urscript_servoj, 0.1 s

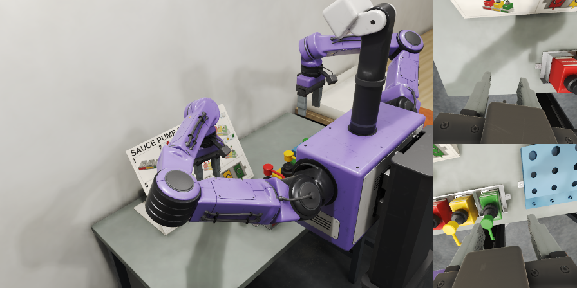R joints 142 62 70 130 -16 -118 106, 337 -200 287, 0 0 -100, -1 -100 0, 70. L joints 142 64 54 128 -33 -106 75, 383 232 222, 0 0 -100, -26 -97 0, 43. Torso joints 717. Base. Camera -325 817 925, 63 -56 -54, -69 -72 -7
servoj([2.4699, 1.0899, 1.2248, 2.2744, -0.2783, -2.0636, 1.8527]) # right
rq_move(65) # right
servoj([2.4800, 1.1184, 0.9450, 2.2341, -0.5703, -1.8466, 1.3100]) # left
rq_move(138) # left
set_torso([0.717])
set_base([0.000, 0.000, 0.0000])

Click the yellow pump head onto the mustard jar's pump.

halt
